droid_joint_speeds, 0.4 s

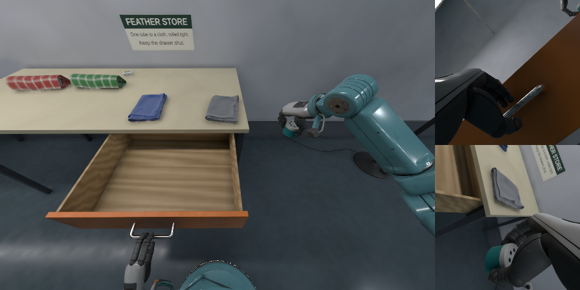R joints 59 45 -35 112 45 -85 3, 578 -262 913, 16 -26 -95, 85 53 0, 44, tips 15 13 124, 22 71 126, 4 74 126. L joints -21 37 -52 93 -125 -83 139, 261 223 693, 91 1 -40, -40 -1 -91, 30, tips 15 -26 124, 21 -70 125, 5 -71 124. Torso joints 218. Base. Head 0 49. Camera 185 0 1268, 66 0 -75, 0 -100 0

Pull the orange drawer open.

[0.00, 0.00, 0.00, 0.00, 0.00, 0.00, 0.00, 0.70, 0.000, 0.000, 0.000, 0.000, 0.000, 0.000, 0.000, 0.000, 0.000, -0.08, 0.04, -0.02, 0.08, -0.03, -0.05, -0.04, 0.61, 0.000, 0.009, 0.001, -0.001, -0.007, 0.001, -0.002, -0.004, 0.003, 0.000, 0.000, 0.000, 0.000, 0.00, 0.00]
